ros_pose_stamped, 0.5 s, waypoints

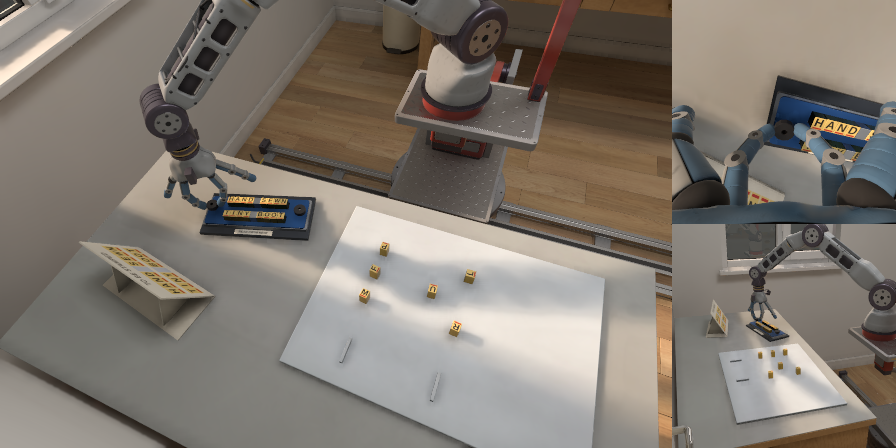R 775 -452 52, -1 0 -100, -54 84 0, 126, tips 19 -99 131, 18 103 128, -18 19 150, -18 -19 150. Camera 1184 109 758, -50 -29 -82, -39 92 -8
pose: {position: {x: 0.7751, y: -0.4518, z: 0.0522}, orientation: {x: 0.279, y: -0.960, z: 0.001, w: 0.007}}
gripper: {position: 0.1261}
thumb: {thumb_x: 0.0185, thumb_y: -0.0987, thumb_z: 0.1311}
index: {index_x: 0.0184, index_y: 0.1031, index_z: 0.1284}
middle: {middle_x: -0.0184, middle_y: 0.0190, middle_z: 0.1502}
ring: {ring_x: -0.0184, ring_y: -0.0188, ring_z: 0.1501}

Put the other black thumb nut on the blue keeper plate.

pose: {position: {x: 0.7736, y: -0.4447, z: 0.0519}, orientation: {x: 0.101, y: -0.995, z: 0.000, w: 0.007}}
thumb: {thumb_x: 0.0184, thumb_y: -0.0989, thumb_z: 0.1302}
index: {index_x: 0.0184, index_y: 0.1034, index_z: 0.1282}
middle: {middle_x: -0.0184, middle_y: 0.0085, middle_z: 0.1472}
ring: {ring_x: -0.0184, ring_y: -0.0080, ring_z: 0.1471}
